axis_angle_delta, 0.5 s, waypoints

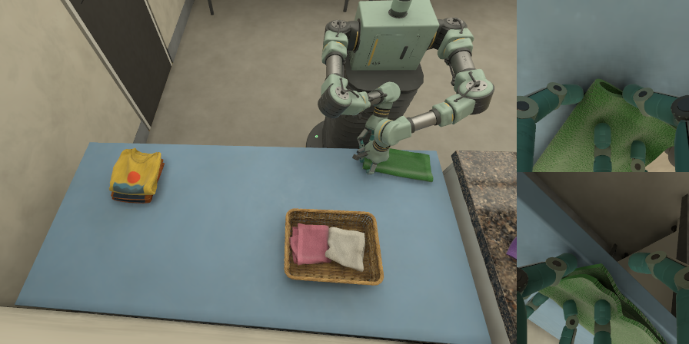R 394 -43 807, 50 -9 -86, -17 96 -20, 57, tips 0 -36 146, 32 18 147, -32 18 147. L 489 -63 823, -6 0 -100, -62 -79 4, 44, tips 0 30 146, 26 -15 147, -26 -15 146. Base. Camera 1113 -409 1835, -49 -10 -87, -8 99 -7

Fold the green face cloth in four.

right position: 0.0 0.0 -0.1; rotation: -0.62 0.76 -0.18 0.2; gripper: 5.7; thumb: 0.0 0.0 0.0; index: 0.0 0.0 0.0; middle: 0.1 0.0 0.0
left position: 0.0 0.0 -0.8; gripper: 4.4; thumb: 0.0 0.0 0.0; index: 0.0 0.0 0.0; middle: 0.0 0.0 0.0
base: 0.0 0.0 0.0
